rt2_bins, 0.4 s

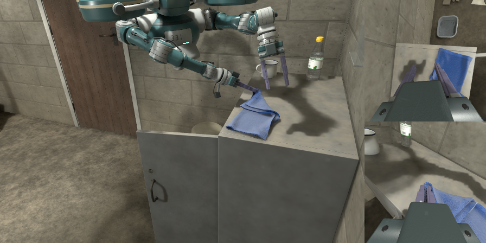R 310 274 956, 24 85 -46, 97 -19 16, 4. L 550 196 1080, 44 0 -90, -52 -82 -25, 50. Camera 1237 -397 1435, -82 29 -49, 36 93 -7

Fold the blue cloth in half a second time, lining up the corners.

0 127 128 127 130 128 129 255 125 129 126 128 130 130 96
